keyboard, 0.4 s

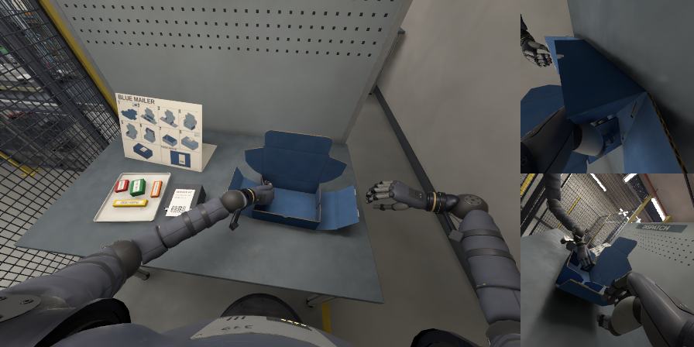R 390 559 323, -48 84 25, -75 -54 38, 22, tips 15 28 124, 21 65 126, 4 65 126, -12 65 122, -28 67 109. L 13 650 435, 1 58 81, -98 -17 13, 0, tips 16 -41 123, 18 -53 126, 3 -49 124, -12 -46 120, -28 -48 109. Base. Head 4 51. Camera 680, 0 78 63, 100 0 0

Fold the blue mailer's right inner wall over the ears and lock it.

R> a15 f59 w3 x2 thumb 0 1 1 index 0 1 1 middle 0 -1 1
